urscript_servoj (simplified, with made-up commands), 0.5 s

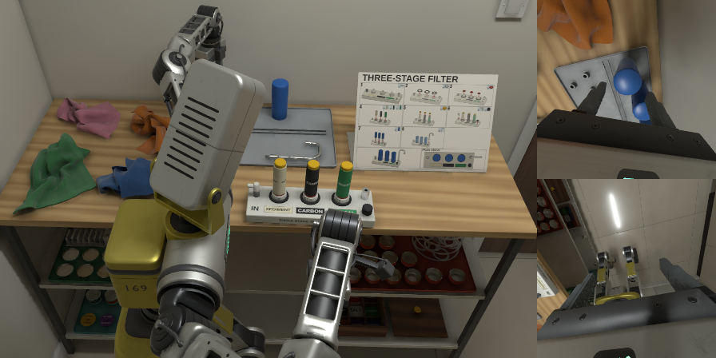R joints 132 44 -94 117 -52 98 -105, 309 -144 1112, 0 0 -100, 0 -100 0, 110. L joints 49 125 -75 49 -60 90 80, 4 757 1026, 0 0 -100, 45 89 0, 68. Torso joints 364. Base. Camera 196 -675 1938, 0 72 -69, 100 1 1
right: servoj([2.2993, 0.7645, -1.6438, 2.0482, -0.9025, 1.7092, -1.8293])
right: rq_move(0)
left: servoj([0.8523, 2.1839, -1.3128, 0.8517, -1.0412, 1.5756, 1.3954])
left: rq_move(96)
set_torso([0.364])
set_base([0.000, 0.000, 0.0000])

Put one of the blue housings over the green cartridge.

left: servoj([0.9660, 2.1637, -1.4930, 0.9324, -1.0456, 1.4256, 1.4182])
set_base([0.000, 0.000, -0.0002])
